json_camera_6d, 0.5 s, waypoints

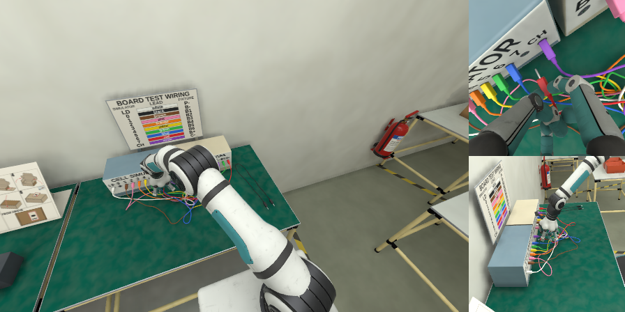R -379 149 1000, -13 45 88, 34 86 -39, 39, tips 0 28 100, 11 -1 143, 16 22 109, -16 22 108, -12 -2 143. Base. Camera 1731, 0 -73 -68
{"arm": {"position": [-0.379, 0.149, 1.000], "rotation": [0.933, -0.245, 0.264, 0.336, 0.856, -0.393], "gripper": 0.039, "thumb": [0.000, 0.028, 0.100], "index": [0.011, -0.001, 0.143], "middle": [0.016, 0.022, 0.109], "ring": [-0.016, 0.022, 0.108], "little": [-0.012, -0.002, 0.143]}, "base": [0.000, 0.000, 0.000]}

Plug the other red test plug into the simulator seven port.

{"arm": {"position": [-0.384, 0.138, 1.013], "rotation": [0.915, -0.278, 0.293, 0.374, 0.857, -0.353], "gripper": 0.039, "thumb": [0.000, 0.029, 0.100], "index": [0.000, 0.000, 0.137], "middle": [0.016, 0.022, 0.109], "ring": [-0.016, 0.022, 0.108], "little": [0.001, -0.001, 0.136]}, "base": [0.000, 0.000, 0.000]}
